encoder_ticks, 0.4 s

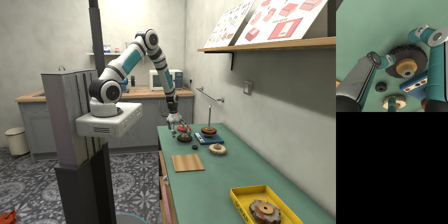R joints -59 42 112 -12 21 58, 333 417 885, 11 3 -99, 97 21 11, 134, tips 0 -3 143, 51 -16 146, 65 90 134, -65 90 134, -51 -17 147. Torso joints 784. Base. Camera 493 -767 1413, -17 94 -30, 98 18 0
1378,2531,3324,1907,2287,2711,134,0,-3,143,51,-16,146,65,90,134,-65,90,134,-51,-17,147,784,0,0,2048

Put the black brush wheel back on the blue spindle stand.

1381,2596,3296,1886,2254,2730,134,0,-2,143,51,-17,146,65,90,134,-65,90,134,-50,-17,147,784,0,0,2048
